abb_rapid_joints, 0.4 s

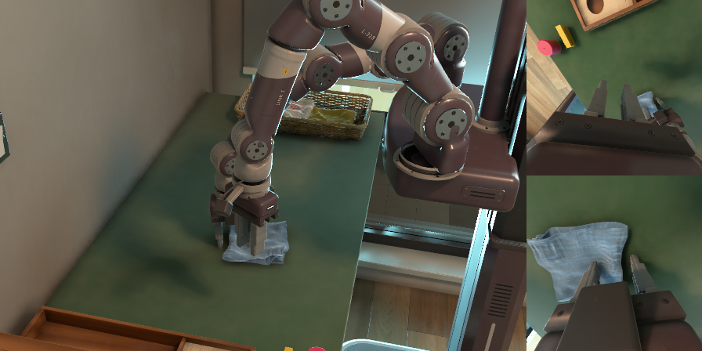R joints -37 93 -12 58 2 44 -70, 463 124 794, -6 -2 -100, 96 28 -6, 56. L joints 27 36 7 119 0 18 -148, 369 347 973, 0 0 -100, 86 -51 0, 28. Torso joints 798. Base. Camera 126 1312 1744, 19 -83 -53, -97 -24 2
T_ROB_R: MoveAbsJ [-37.2,93.4,-12.1,58.4,2.0,43.7,-70.3], vmax, fine, tool0;
T_ROB_R: g_MoveTo 56.1;
T_ROB_L: MoveAbsJ [27.1,36.0,6.6,119.2,0.4,17.9,-147.8], vmax, fine, tool0;
T_ROB_L: g_MoveTo 27.7;
Set_torso [798.4];
Set_base [0.0,0.0,0.0];

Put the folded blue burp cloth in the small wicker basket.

T_ROB_R: MoveAbsJ [-37.3,93.3,-11.8,58.9,2.5,43.7,-70.6], vmax, fine, tool0;
T_ROB_R: g_MoveTo 41.7;
T_ROB_L: MoveAbsJ [27.1,36.0,6.6,119.2,0.4,18.0,-147.9], vmax, fine, tool0;
